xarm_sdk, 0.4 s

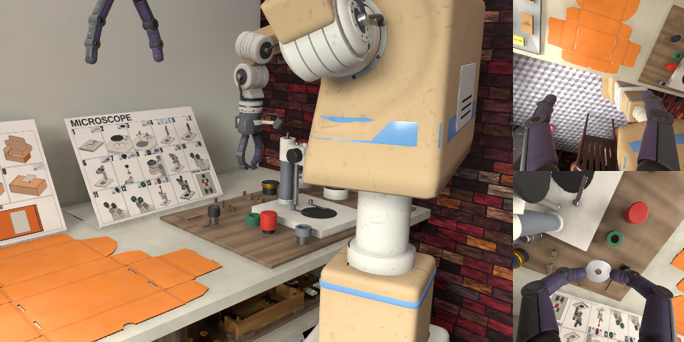R 408 -207 145, 1 0 -100, -9 100 0, 31, tips 0 -25 130, 0 23 130. L 350 290 439, 0 0 -100, 0 -100 0, 126, tips 0 75 146, 0 -74 147. Base. Camera -218 904 452, 47 -85 -24, -88 -48 1
right.set_servo_cartesian([408.2, -206.8, 144.8, -179.9, 0.5, -175.1])
right.set_gripper_position(212)
right.move_thumb(0.0, -25.0, 129.8)
right.move_index(0.0, 23.1, 130.5)
left.set_servo_cartesian([350.2, 290.1, 438.6, -180.0, 0.1, 0.0])
left.set_gripper_position(850)
left.move_thumb(0.0, 74.6, 146.0)
left.move_index(0.0, -74.1, 146.5)
base.move(0.0, 0.0, 0.0)

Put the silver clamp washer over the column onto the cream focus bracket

right.set_servo_cartesian([396.2, -226.0, 189.0, -179.6, 0.3, -176.4])
right.set_gripper_position(112)
right.move_thumb(0.0, -21.3, 128.4)
right.move_index(0.0, 18.7, 128.9)
left.set_servo_cartesian([350.2, 290.0, 438.4, -179.9, 0.0, 0.0])
base.move(0.1, 0.0, 0.0)
